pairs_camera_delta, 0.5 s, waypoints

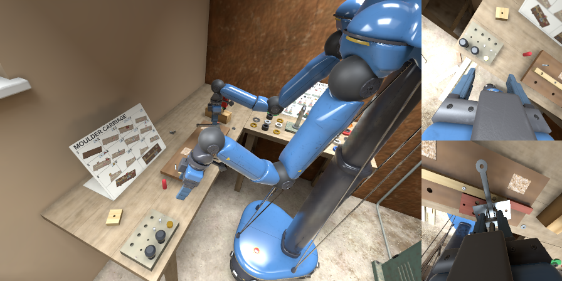R 21 -116 1203, -8 78 62, -14 -63 77, 26. L -96 156 675, -44 70 56, 0 -62 78, 72. Base. Camera 814, 8 -78 -63

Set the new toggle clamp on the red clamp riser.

R: position x=-3 y=+41 z=-27 rotation rx=-2.1 ry=+23.7 rz=+19.2 grip=-26 | L: position x=+1 y=+0 z=-1 rotation rx=+0.1 ry=+0.0 rz=+0.0
